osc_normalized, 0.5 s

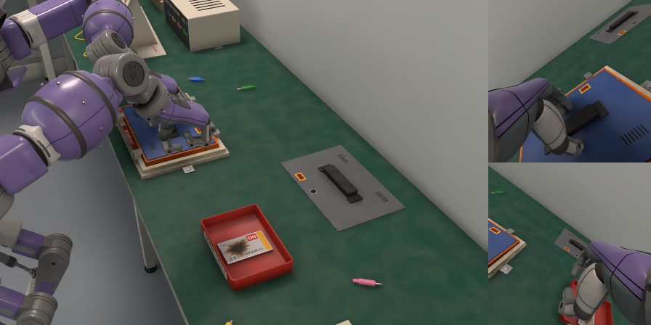R 572 -163 151, 0 0 -100, 94 35 0, 12, tips 18 28 106, 17 66 108, 7 43 74, -10 40 66. L 500 118 45, 3 -2 -100, -95 -31 -2, 55, tips 15 -12 124, 22 -82 125, 4 -82 125, -13 -82 122. Base. Camera 647 -1016 768, 3 80 -61, 100 -5 -2

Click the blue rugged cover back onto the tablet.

[0.000, 0.000, 0.000, 0.000, 0.000, 0.000, 0.75, 0.000, 0.000, 0.000, 0.000, 0.000, 0.000, 0.000, 0.000, 0.000, 0.000, 0.000, 0.000, 0.001, 0.002, -0.061, 0.000, 0.000, 0.000, -0.15, 0.000, 0.000, 0.000, 0.000, 0.000, 0.000, 0.000, 0.000, 0.000, 0.000, 0.000, 0.000, 0.000, 0.000, 0.000]
